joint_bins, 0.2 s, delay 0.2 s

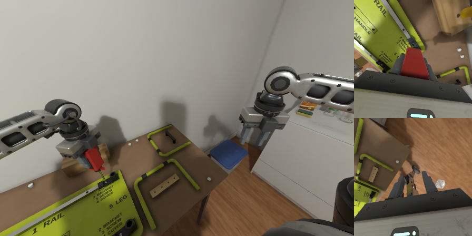R joints 66 101 -57 128 99 -94 59, 277 -400 266, 0 0 -100, -52 -85 -1, 46. L joints 81 27 -81 79 -99 94 -74, 515 128 185, 0 1 -100, 82 -57 -1, 42. Torso joints 468. Base. Head -26 34. Camera 118 -39 560, 75 -36 -55, -43 -90 0

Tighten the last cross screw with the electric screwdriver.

128 128 128 128 128 128 128 107 129 128 128 128 128 129 128 3 128 128 128 128 128 128
